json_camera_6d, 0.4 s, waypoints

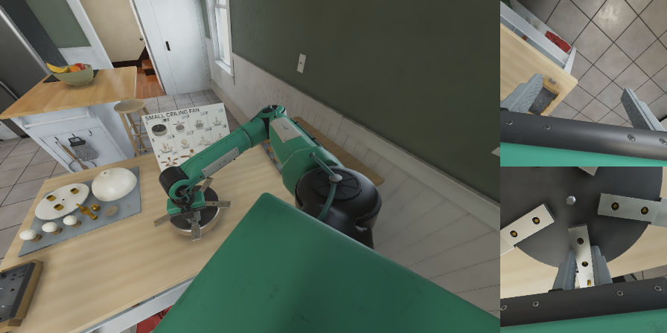R -206 190 615, 0 70 71, 95 -22 21, 21. L -615 371 66, 0 71 71, -57 58 -58, 110. Base. Head -55 45. Camera 677, 0 -71 -71
{"right": {"position": [-0.206, 0.190, 0.615], "rotation": [-0.303, -0.678, 0.670, 0.953, -0.217, 0.210], "gripper": 0.021}, "left": {"position": [-0.615, 0.371, 0.066], "rotation": [0.818, 0.408, -0.405, -0.575, 0.579, -0.578], "gripper": 0.110}, "base": [0.000, 0.000, 0.000], "head": [-0.957, 0.786]}

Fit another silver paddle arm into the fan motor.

{"right": {"position": [-0.206, 0.194, 0.619], "rotation": [-0.303, -0.679, 0.669, 0.953, -0.216, 0.212], "gripper": 0.000}, "left": {"position": [-0.614, 0.371, 0.066], "rotation": [0.818, 0.408, -0.405, -0.575, 0.579, -0.578], "gripper": 0.110}, "base": [0.000, 0.000, 0.000], "head": [-0.957, 0.786]}
